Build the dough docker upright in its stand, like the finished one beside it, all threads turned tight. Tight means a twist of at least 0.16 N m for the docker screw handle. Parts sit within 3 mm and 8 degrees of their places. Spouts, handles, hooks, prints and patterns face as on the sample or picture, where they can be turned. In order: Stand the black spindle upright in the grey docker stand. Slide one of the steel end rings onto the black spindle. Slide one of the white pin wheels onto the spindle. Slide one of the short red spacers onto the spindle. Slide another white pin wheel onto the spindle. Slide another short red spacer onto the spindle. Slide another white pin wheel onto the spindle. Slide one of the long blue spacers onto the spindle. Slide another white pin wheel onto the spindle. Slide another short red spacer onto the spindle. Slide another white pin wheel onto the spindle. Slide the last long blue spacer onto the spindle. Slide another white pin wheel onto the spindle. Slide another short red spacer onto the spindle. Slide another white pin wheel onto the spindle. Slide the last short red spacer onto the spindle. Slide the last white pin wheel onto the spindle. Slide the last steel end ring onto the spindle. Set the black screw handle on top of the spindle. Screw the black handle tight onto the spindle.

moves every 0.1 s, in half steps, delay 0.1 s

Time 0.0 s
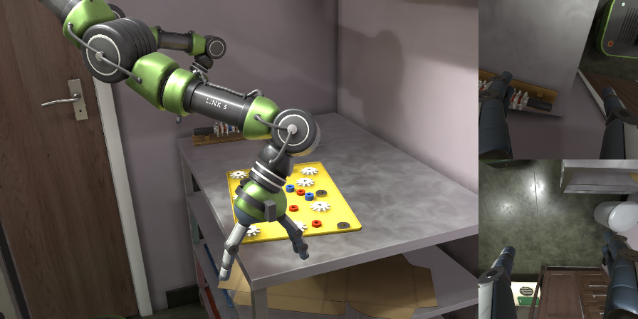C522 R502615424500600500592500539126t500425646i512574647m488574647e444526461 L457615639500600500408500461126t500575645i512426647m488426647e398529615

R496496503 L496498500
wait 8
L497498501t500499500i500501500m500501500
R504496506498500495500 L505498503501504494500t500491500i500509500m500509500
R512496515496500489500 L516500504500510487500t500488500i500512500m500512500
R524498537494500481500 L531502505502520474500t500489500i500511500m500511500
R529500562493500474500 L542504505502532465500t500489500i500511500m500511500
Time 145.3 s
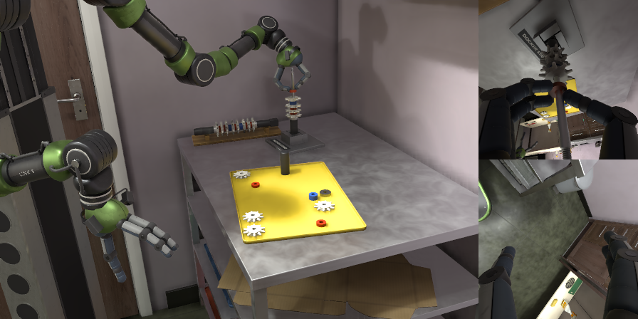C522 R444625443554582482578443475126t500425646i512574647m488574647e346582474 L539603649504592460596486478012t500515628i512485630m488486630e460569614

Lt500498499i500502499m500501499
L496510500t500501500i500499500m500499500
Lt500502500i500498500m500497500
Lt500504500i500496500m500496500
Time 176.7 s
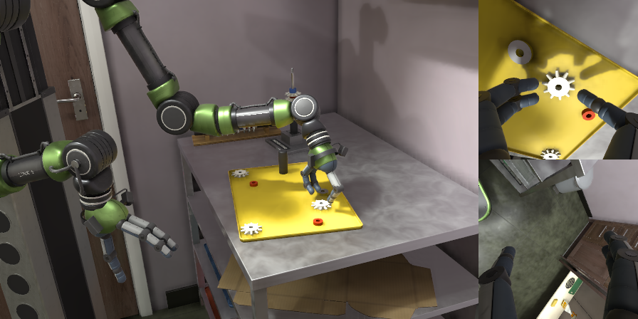C522 R444625443554582482578443474126t500425646i512574647m488574647e346582474 L545644531500600500547500411051t500535631i512466633m488467632e452587561

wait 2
L499498502500502500500
hold
L501498503
hold
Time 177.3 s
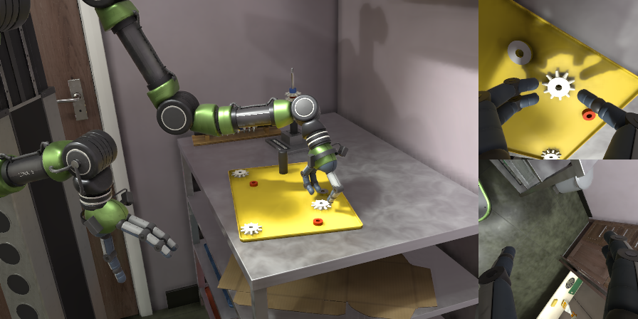C522 R444625443554582482578443474126t500425646i512574647m488574647e346582474 L545644531500600500546500411051t500535631i512466633m488467632e452587561

hold
hold
L498508499
L498516499
L498524499
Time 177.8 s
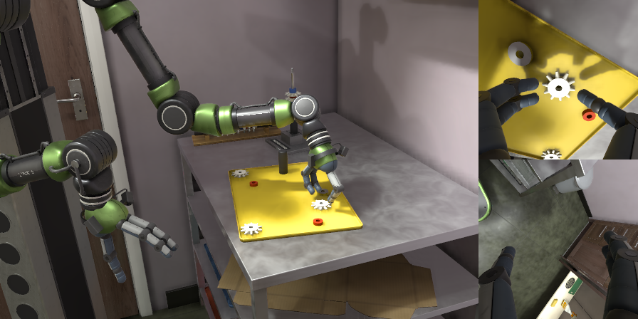C522 R444625443554582482578443474126t500425646i512574647m488574647e346582474 L545644532500600500546500411051t500535631i512466633m488467632e452587561

L497524501
L497524501
L497520501t500499499
L497516501t500497499i500502499m500502499
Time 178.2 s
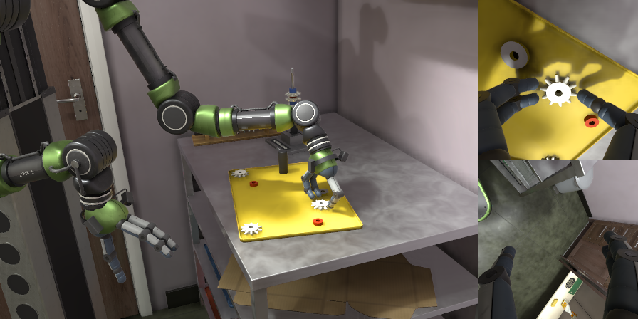C522 R444625443554582482578443474126t500425646i512574647m488574647e346582474 L545648531500600500546500411051t500535631i512466633m488467632e452587561

L497510501t500497498i500503498
Lt500498499i500502499
Lt500495499i500504499m500504499
Lt500500499i500501500m500501500
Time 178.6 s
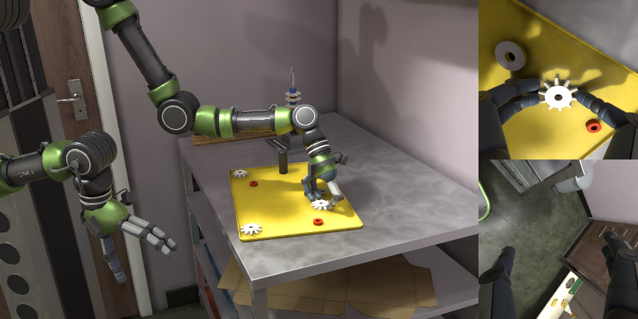C522 R444625443554582482578443474126t500425646i512574647m488574647e346582474 L545650531500600500546500411046t500532630i512469631m488468631e452587561

L499502502t500492500i500507500m500507500
Lt500488501i500513500m500512500
L500502500t500489501m500512500
Lt500501499i500500498m500500499
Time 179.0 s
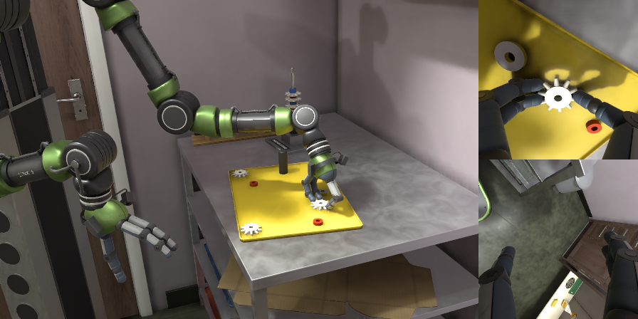C522 R444625443554582482578443474126t500425646i512574647m488574647e346582474 L545650531500600500546500411034t500526630i512474632m488475631e452587561

L497506501t500499497i500501497m500499498
hold
Lt500495498i500505498m500502499
Lm500503500
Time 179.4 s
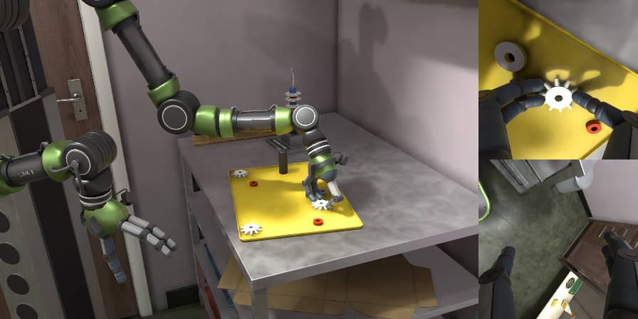C522 R444625443554582482578443474126t500425646i512574647m488574647e346582474 L545650531500600500546500411035t500526628i512473631m488475630e452587561

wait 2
L497498501
L497494501
L497486501
L499476502
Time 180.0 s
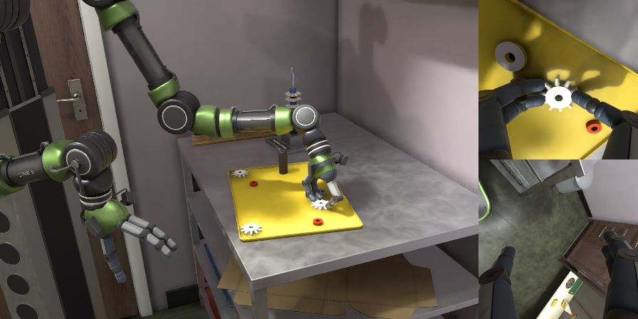C522 R444625443554582482578443474126t500425646i512574647m488574647e346582474 L545650532500600500546500411033t500526628i512474630m488476630e452587561

L497462510500496500500
L497446523500492500500
L495426546500484500500t500495499i500505499m500503500
L493408568500478500500
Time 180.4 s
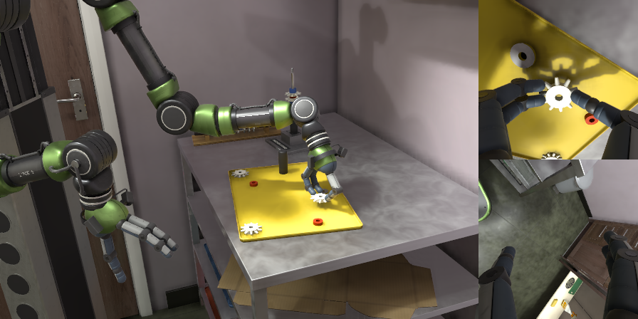C522 R444625443554582482578443474126t500425646i512574647m488574647e346582474 L545642535500600500549500413032t500525628i512475630m488476631e451588562

L492398588500474500500
L491398603500472500500t500494497i500506498m500504498
L491400612500472500500
L489404615500472500500
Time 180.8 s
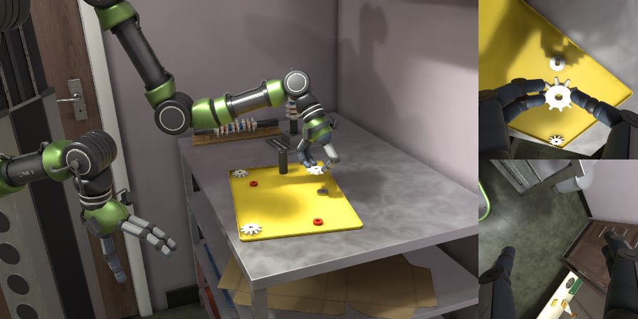C522 R444625443554582482578443474126t500425646i512574647m488574647e346582474 L544626550500600500561500421032t500524628i512475631m488476631e448589566

L489408620502472501500
L488410622502472501500
L489412624502472501500
L489414624500472500500
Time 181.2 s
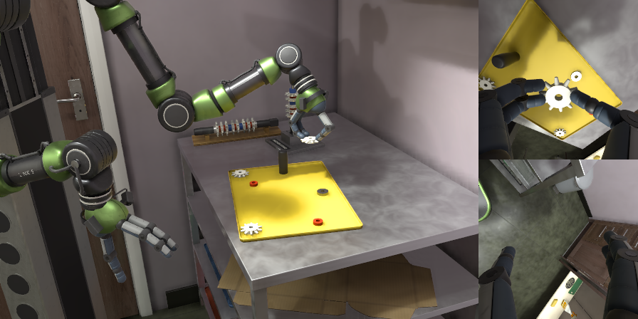C522 R444625443554582482578443474126t500425646i512574647m488574647e346582474 L542612569500600500573500432032t500524628i512475631m488476631e450588572

L488418626500472500500
L488420626502472501500
L489422629502472501500
L488424631502470501500
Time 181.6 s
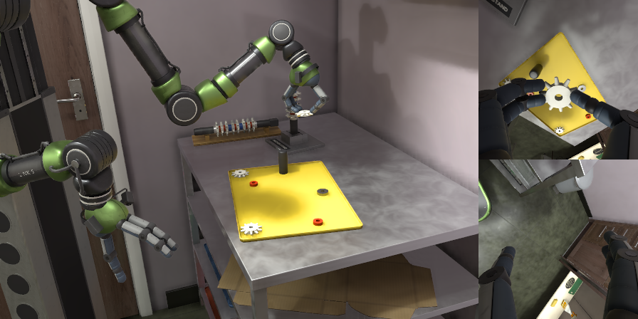C522 R444625443554582482578443474126t500425646i512574647m488574647e346582474 L541599590500600500583500444032t500524628i512475631m488476631e454586579

L487426632500470500500
L487428632500472500500
L486432634502472501500
L488434635502472501500
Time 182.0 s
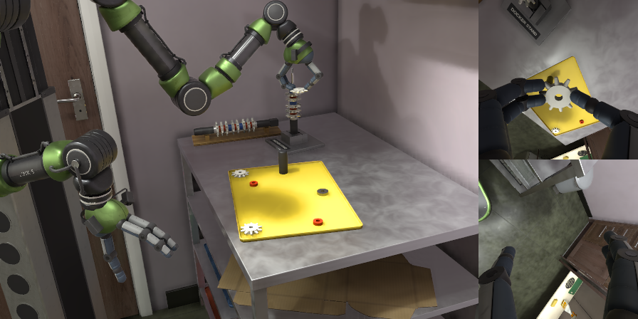C522 R444625443554582482578443475126t500425646i512574647m488574647e346582474 L539589608500600499590499456032t500524628i512475631m488476631e458582586

L487438637502472501500
L487442637500472500500
L487450632500474500500
L488458622500476500500
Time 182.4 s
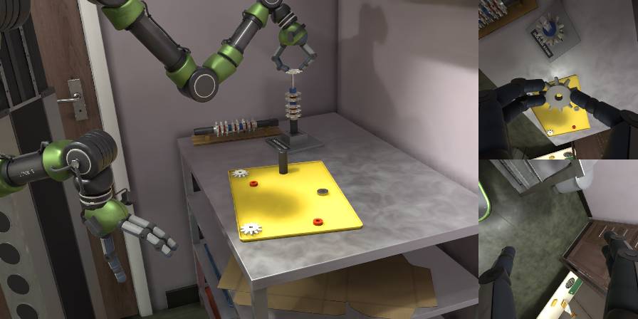C522 R444625443554582482578443475126t500425646i512574647m488574647e346582474 L538579633500600499596500473032t500524628i512475631m488476631e463575600

L490470596502480501500
L491478567503486499500
L493488537503492499500
hold
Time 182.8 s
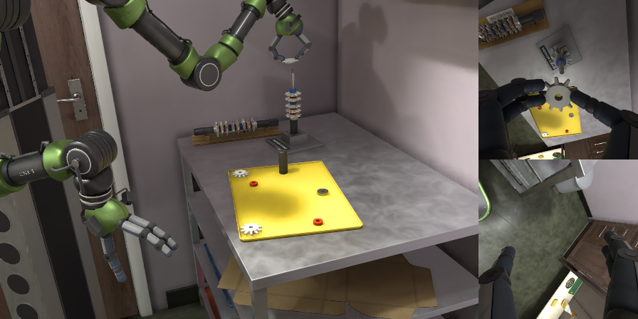C522 R444625443554582482578443475126t500425646i512574647m488574647e346582474 L536575646500600500598500481032t500524628i512475631m488476631e465570607

L498496504
hold
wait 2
L496498498
hold
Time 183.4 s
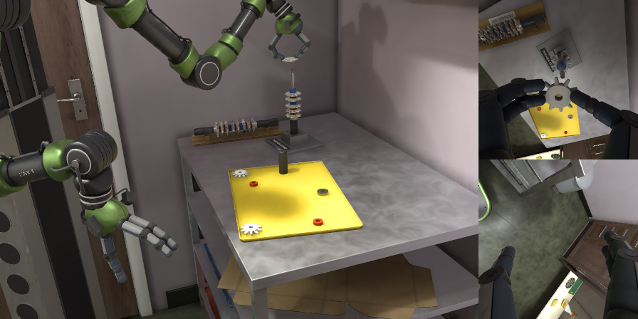C522 R444625443554582482578443475126t500425646i512574647m488574647e346582474 L537575647500600500598500482032t500524628i512475631m488476631e465570607

L494498495
hold
Lt500495499i500507498m500505498
hold
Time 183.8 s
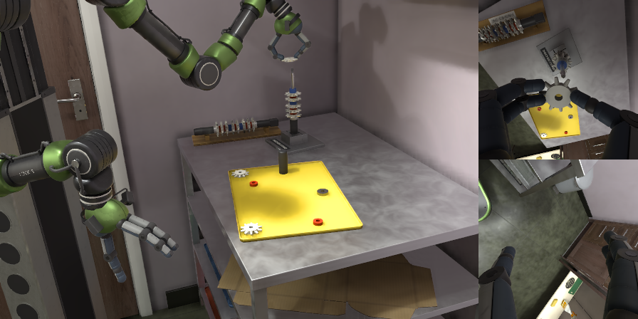C522 R444625443554582482578443475126t500425646i512574647m488574647e346582474 L536575647500600500598500482032t500524628i512475631m488476631e464570607

hold
L504506513
L512514526
L512522526
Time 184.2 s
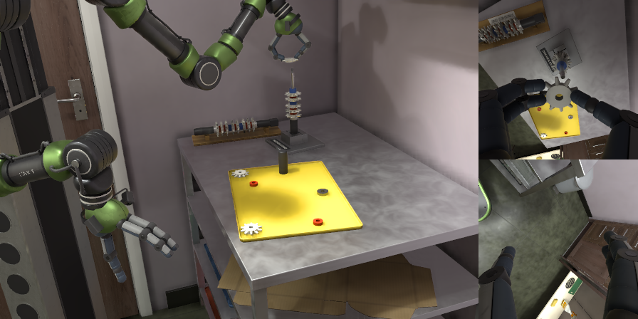C522 R444625443554582482578443475126t500425646i512574647m488574647e346582474 L537575648500600500598500482032t500525629i512475631m488477631e465570607

L508526515500502500500
L502524505
L498522499
L496522498
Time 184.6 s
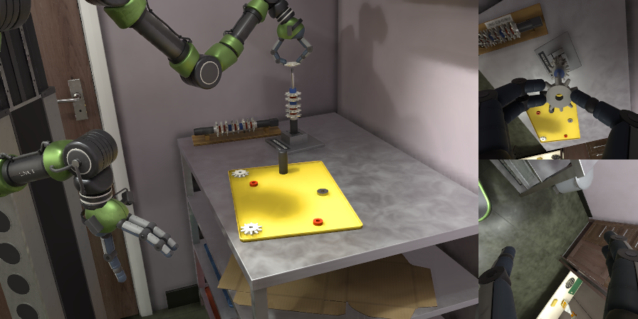C522 R444625443554582482578443475126t500425646i512574647m488574647e346582474 L538580651500600500598500481032t500525629i512475631m488477631e464570608

L496526498
L496538498
L499548497
L499556497
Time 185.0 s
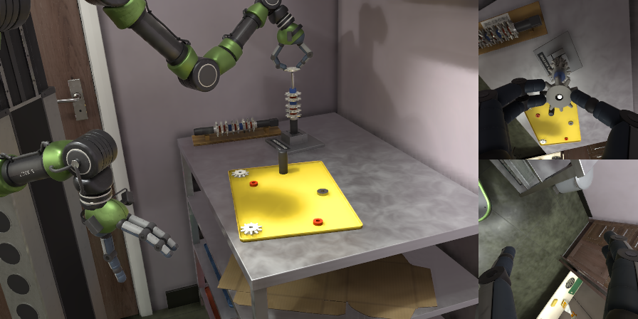C522 R444625443554582482578443474126t500425646i512574647m488574647e346582474 L538586651500600500598500481032t500525629i512475631m488477631e463572606

L499558497
L496554498
L496548498
L496536498
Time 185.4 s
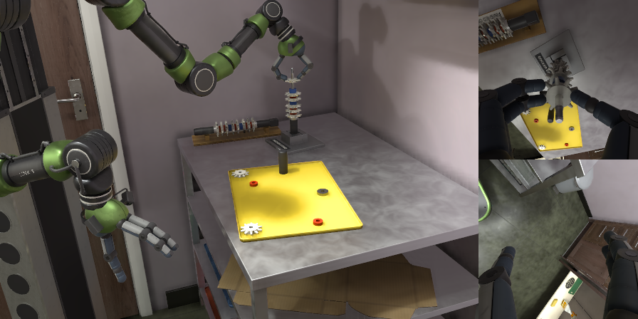C522 R444625443554582482578443475126t500425646i512574647m488574647e346582474 L538594650500600500598500481032t500525629i512475631m488477631e461574605

L496526498t500496498i500505498m500503498
L499514497t500498499i500502499m500501499
Lt500501500i500499500m500499500
Lt500502500i500498500m500498500
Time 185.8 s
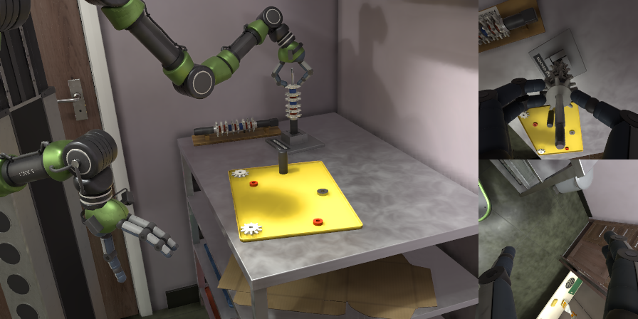C522 R444625443554582482578443475126t500425646i512574647m488574647e346582474 L538599650500600500598500481032t500525629i512475631m488476631e459576603

Lt500504500i500496500m500496500
Lt500505500i500495500m500495500
L498498499t500506500i500494500m500493500
Li500496500
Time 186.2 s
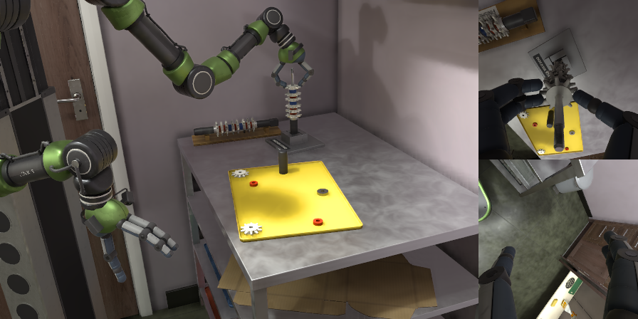C522 R444625443554582482578443475126t500425646i512574647m488574647e346582474 L538599650500600500598500481040t500529629i512471631m488473631e459576603

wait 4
L498496499
hold
hold
L498486499
L498474504t500496501i500504500m500504500
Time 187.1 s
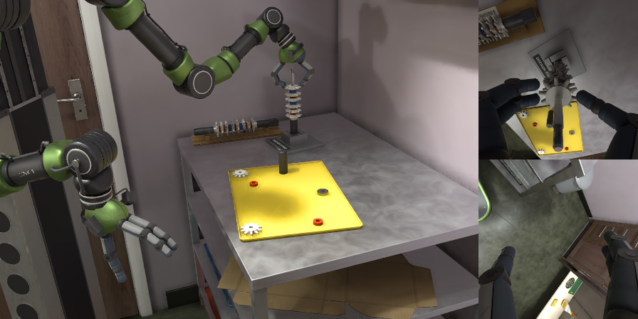C522 R444625443554582482578443475126t500425646i512574647m488574647e346582474 L539599651500600500598500481047t500533629i512468631m488468631e459575604

L504466524i500505500
L506464546t500495501
L510468561t500495500i500505500m500505500
L510472561t500495500i500505500m500505500
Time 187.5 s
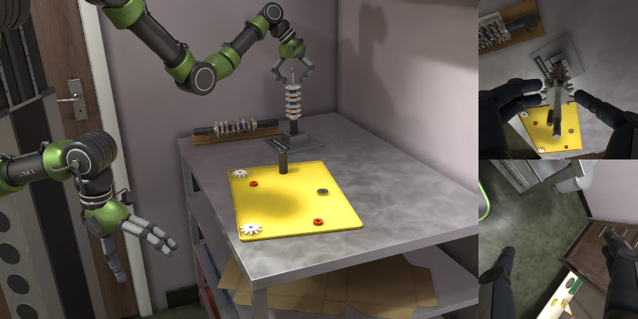C522 R444625443554582482578443475126t500425646i512574647m488574647e346582474 L540594655500600500598500481039t500528630i512472631m488472631e462571608

L505480538t500498499i500502499m500502499
L501488507t500495498i500504499m500503499
L497496465501504498500t500498499i500501499m500501499
L498502429499506497500t500496498i500503499m500503499
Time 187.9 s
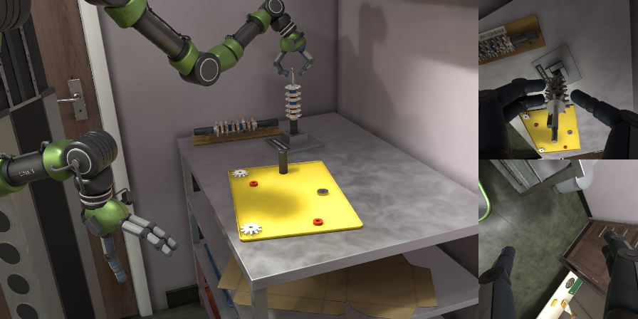C522 R444625443554582482578443475126t500425646i512574647m488574647e346582474 L541591661500600500598500481030t500524629i512476630m488476630e464569610

L497508395499508497500t500501501i500500501m500501501
L497512373497510496500i500500501m500501501
L494516360497512496500
L494520356497512496500
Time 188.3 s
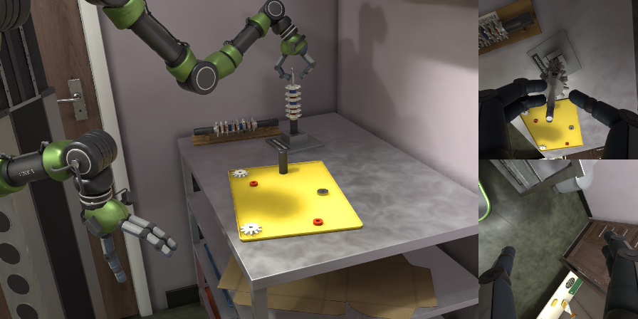C522 R444625443554582482578443474126t500425646i512574647m488574647e346582474 L541593647501600500597499477029t500523629i512477631m488477631e461574604

L494524356497512496500
L494528356497512496500
L494532356497510496500
L493534358499510497500
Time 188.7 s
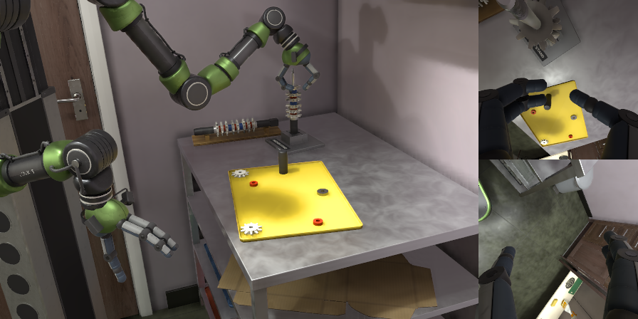C522 R444625443554582482578443475126t500425646i512574647m488574647e346582473 L541597622503600498595496470030t500524630i512477631m488477631e455583589

L493536358497512496500
L493536358497512496500
L493540358497512496500
L494542360497512496500
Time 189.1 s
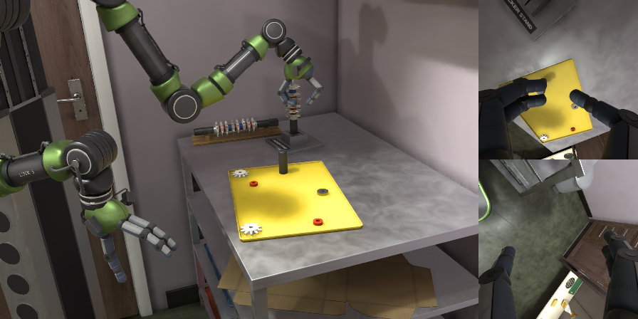C522 R444625443554582482578443475126t500425646i512574647m488574647e346582473 L540603602505600498594495465030t500524630i512477631m488477631e450587581

L494544360497512496500
L493544362498512495500
L494546360498512495500
L495548363498512495500
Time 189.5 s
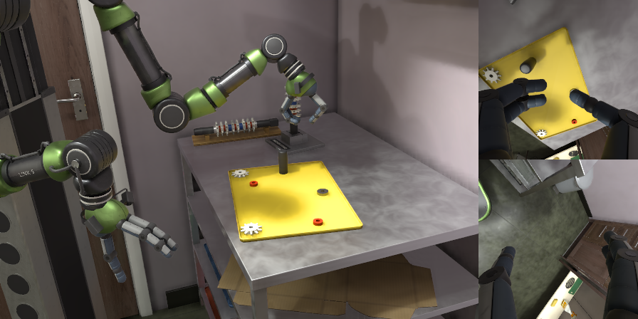C522 R444625443554582482578443474126t500425646i512574647m488574647e346582473 L540611576507600496591492458030t500524630i512477631m488477631e441591571

L495550363497510496500
L494550365497510496500
L494554365497512496500
L494554365497512496500
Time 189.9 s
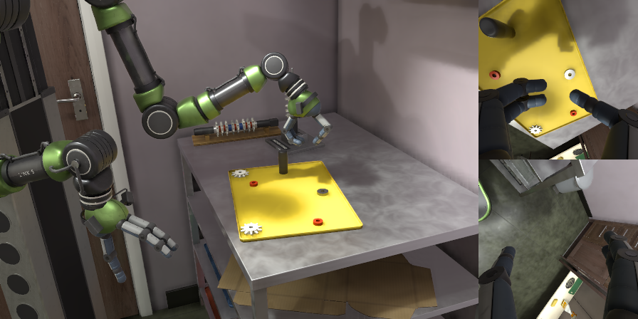C522 R444625443554582482578443474126t500425646i512574647m488574647e346582473 L540619554508600495588491453030t500524630i512477631m488477631e437592566

L496558366497512496500
L495560368497512496500
L494564369498512495500
L494564374496512494500
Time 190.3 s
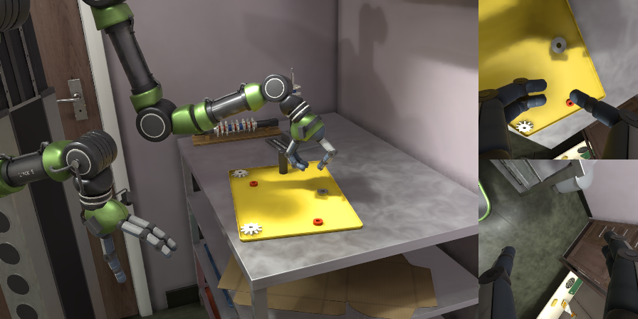C522 R444625443554582482578443474126t500425646i512574647m488574647e346582473 L539627535509599494585489448030t500524630i512477631m488477631e436592563

L494566383496510496500
L495564394497510496500
L496554419
L497540445499506497500
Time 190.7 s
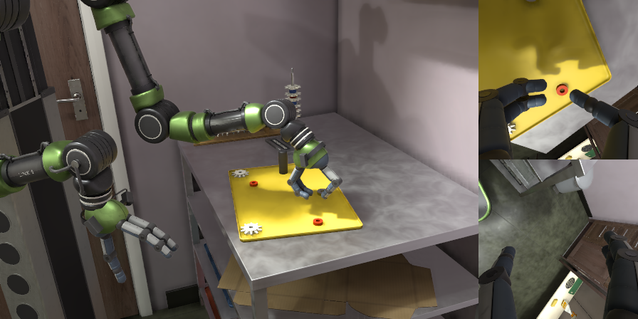C522 R444625443554582482578443474126t500425646i512574647m488574647e346582473 L539639514511599492581486443030t500524630i512477631m488477631e438591558

L497522470
hold
hold
hold
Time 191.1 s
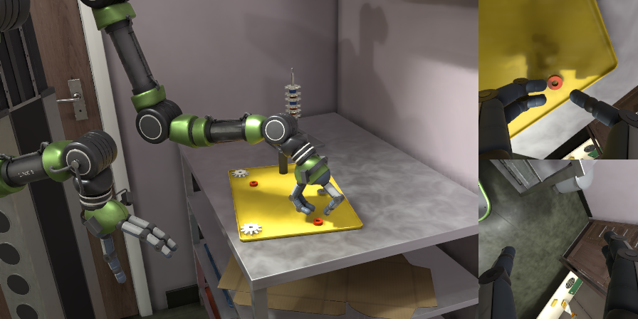C522 R444625443554582482578443474126t500425646i512574647m488574647e346582474 L539643508512599492580486441030t500524630i512477631m488477631e439591557

hold
hold
hold
L498500504
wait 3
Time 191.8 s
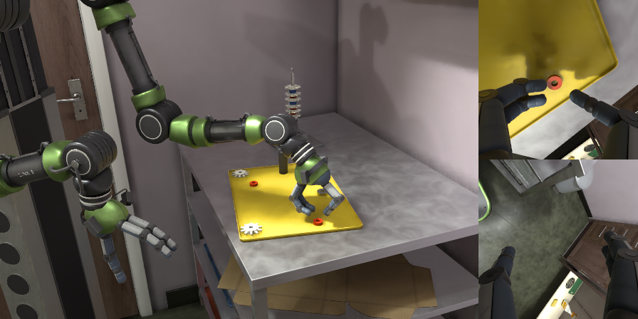C522 R444625443554582482578443474126t500425646i512574647m488574647e346582474 L539643509512599492579485441030t500524630i512477631m488477631e439591557

hold
L499508502
L499518502
L499526502
L499528502
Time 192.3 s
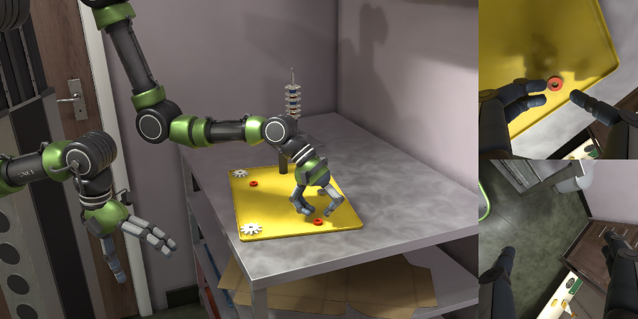C522 R444625443554582482578443474126t500425646i512574647m488574647e346582474 L539645509512599492579486441030t500524630i512477631m488477631e439591557

L499526502
L499524502
hold
hold
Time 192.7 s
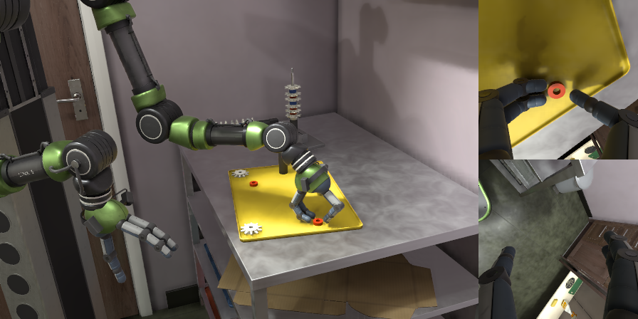C522 R444625443554582482578443474126t500425646i512574647m488574647e346582474 L539650509512599492580485441030t500524630i512477631m488477631e439591557

hold
Lt500496500i500504500m500504500
Lt500491500i500508500m500508500
Lt500497499i500502500m500502500
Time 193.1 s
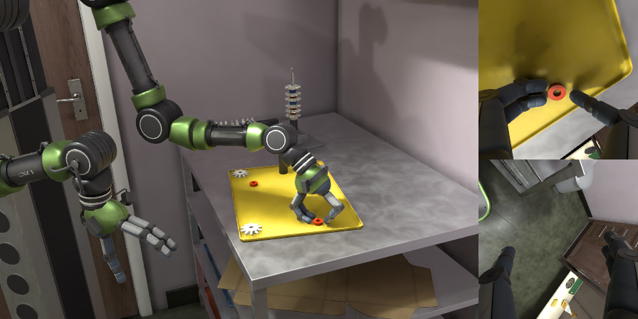C522 R444625443554582482578443474126t500425646i512574647m488574647e346582474 L539650509512599492580486441026t500522630i512479630m488479630e439591557

Lt500495497i500504499m500504499
L497502501t500492496i500506498m500506498
Lt500491496
Lt500495499i500504499m500504499
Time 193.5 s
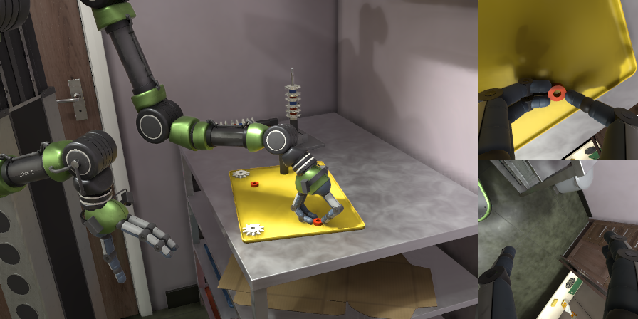C522 R444625443554582482578443474126t500425646i512574647m488574647e346582474 L539650509512599492580485441014t500515627i512484630m488484629e439591557

Li500504499
Lt500496499m500504499
Li500505498
Lt500495498i500506498m500505498
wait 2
L497500501
L497496501
L497488501
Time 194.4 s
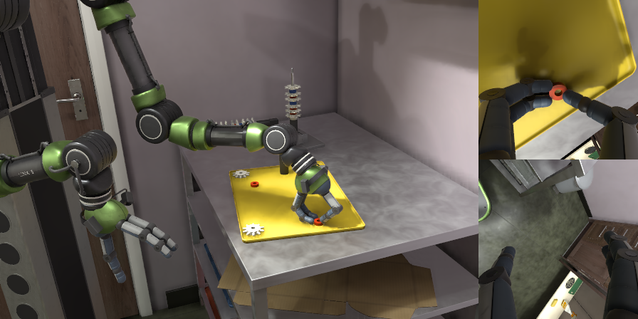C522 R444625443554582482578443474126t500425646i512574647m488574647e346582474 L539650509512599491579485441013t500515627i512484630m488485630e439591557

L499478502t500494497i500506497m500505498
L499464511500498500500
L499450524
L498432548500494500500
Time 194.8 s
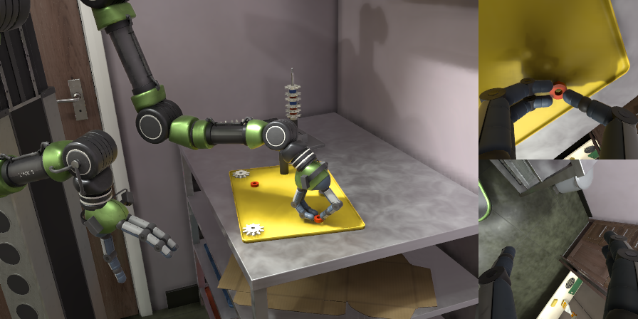C522 R444625443554582482578443474126t500425646i512574647m488574647e346582474 L539645510512599492580486442012t500515628i512485630m488486630e438591558

L498418571500492500500
L497410590500492500500
L496408606500492500500
L496410614500492500500
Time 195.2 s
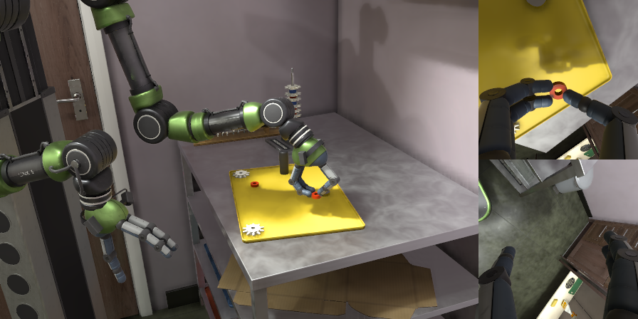C522 R444625443554582482578443474126t500425646i512574647m488574647e346582474 L539634521512599492582485445012t500515628i512485630m488486630e436592560

L496414619500490500500
L497418622500490500500
L496420623500490500500
L495422625502490501500
